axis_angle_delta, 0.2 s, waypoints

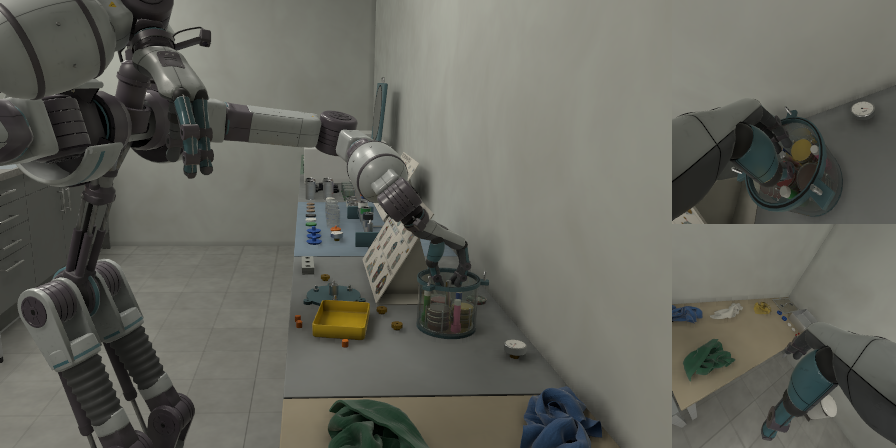R 460 -386 1298, -1 1 -100, 75 -66 -1, 119, tips 21 -14 152, 30 130 154, 6 130 155. L 801 252 928, 6 6 -100, -79 -61 -9, 24, tips 22 -36 153, 34 -80 154, 9 -80 154. Base. Camera 953 -1176 1417, -29 93 -24, 95 30 1

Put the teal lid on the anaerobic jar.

right position: -0.1 0.0 0.0; rotation: -0.18 0.20 0.96 0.6; thumb: 0.0 0.0 0.0; index: 0.0 0.0 0.0; middle: 0.0 0.0 0.0
left position: -0.3 0.0 3.2; rotation: 0.37 -0.14 -0.92 0.2; gripper: 2.4; thumb: 0.0 0.1 0.0; index: 0.0 -0.1 0.0; middle: 0.0 0.0 0.0
base: 0.0 -0.1 0.0
